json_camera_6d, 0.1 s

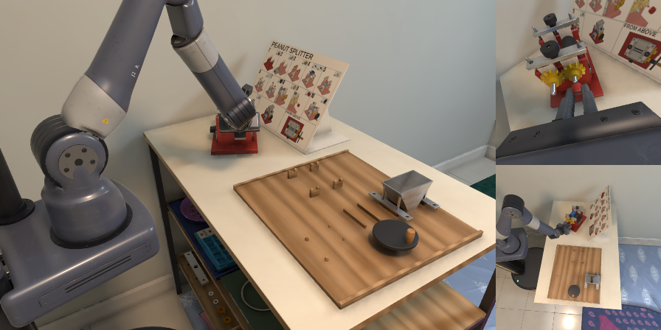R -23 -107 1124, 0 11 99, 100 -4 0, 17. Base. Camera 1423, -3 -86 -51
{"arm": {"position": [-0.023, -0.107, 1.124], "rotation": [-0.040, -0.994, 0.105, 0.999, -0.040, 0.000], "gripper": 0.017}, "base": [0.000, 0.000, 0.000]}

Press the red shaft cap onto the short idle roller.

{"arm": {"position": [-0.023, -0.111, 1.130], "rotation": [-0.039, -0.994, 0.104, 0.999, -0.040, 0.000], "gripper": 0.000}, "base": [0.000, 0.000, 0.000]}
